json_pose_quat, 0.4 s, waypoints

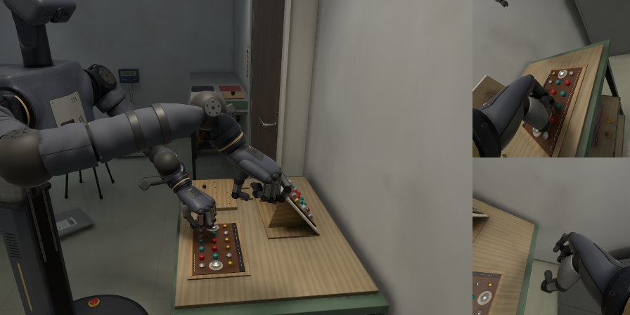R 701 -220 254, 0 0 -100, 100 0 0, 28, tips 16 17 107, 16 77 108, 6 43 74, -10 40 66, -21 39 59. L 518 -66 45, 18 -9 -98, -87 45 -20, 0, tips 21 -44 80, 17 -47 124, 6 -44 75, -10 -40 66, -22 -39 60. Base. Camera 782 -857 625, -19 90 -39, 98 21 1
{"right": {"position": [0.701, -0.220, 0.254], "rotation": [0.001, -0.706, -0.708, 0.002], "gripper": 0.028, "thumb": [0.016, 0.017, 0.107], "index": [0.016, 0.077, 0.108], "middle": [0.006, 0.043, 0.074], "ring": [-0.010, 0.040, 0.066], "little": [-0.021, 0.039, 0.059]}, "left": {"position": [0.518, -0.066, 0.045], "rotation": [0.054, -0.518, 0.849, -0.086], "gripper": 0.000, "thumb": [0.021, -0.044, 0.080], "index": [0.017, -0.047, 0.124], "middle": [0.006, -0.044, 0.075], "ring": [-0.010, -0.040, 0.066], "little": [-0.022, -0.039, 0.060]}, "base": [0.000, 0.000, 0.000]}

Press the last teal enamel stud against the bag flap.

{"right": {"thumb": [0.016, 0.017, 0.106], "little": [-0.021, 0.039, 0.058]}, "left": {"position": [0.520, -0.066, 0.035], "thumb": [0.021, -0.044, 0.081], "index": [0.017, -0.048, 0.125]}}
